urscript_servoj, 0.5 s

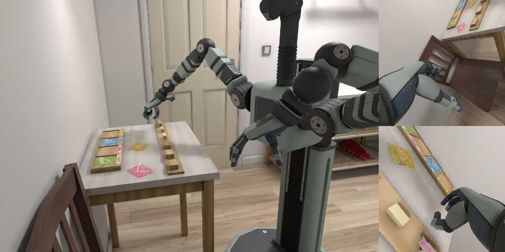R joints 163 38 -59 97 -33 -15 -43, 391 -586 67, 7 -1 -100, 99 -12 8, 11, tips 15 22 90, 14 56 91, 5 36 62, -8 34 55. L joints 164 66 44 108 65 -32 -81, 436 304 203, -1 0 -100, -77 64 1, 81, tips 13 10 103, 18 -89 104, 3 -89 105, -11 -90 102. Torso joints 591. Base. Camera 821 741 476, -42 -85 -31, -89 45 -3
servoj([2.8436, 0.6659, -1.0255, 1.6979, -0.5757, -0.2663, -0.7577]) # right
rq_move(219) # right
set_thumb([0.015, 0.022, 0.090]) # right
set_index([0.014, 0.056, 0.091]) # right
set_middle([0.005, 0.036, 0.062]) # right
set_ring([-0.008, 0.034, 0.055]) # right
servoj([2.8706, 1.1491, 0.7644, 1.8905, 1.1340, -0.5601, -1.4058]) # left
rq_move(0) # left
set_thumb([0.013, 0.010, 0.103]) # left
set_index([0.018, -0.089, 0.104]) # left
set_middle([0.003, -0.089, 0.105]) # left
set_ring([-0.011, -0.090, 0.102]) # left
set_torso([0.591])
set_base([0.000, 0.000, 0.0000])

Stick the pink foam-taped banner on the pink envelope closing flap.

servoj([2.7346, 0.7612, -1.2594, 1.5241, -0.8957, -0.2893, -0.7030]) # right
set_thumb([0.015, 0.023, 0.091]) # right
set_middle([0.005, 0.037, 0.063]) # right
set_ring([-0.009, 0.034, 0.056]) # right
servoj([2.8697, 1.1485, 0.7641, 1.8893, 1.1338, -0.5605, -1.4065]) # left
set_base([0.000, 0.000, 0.0001])
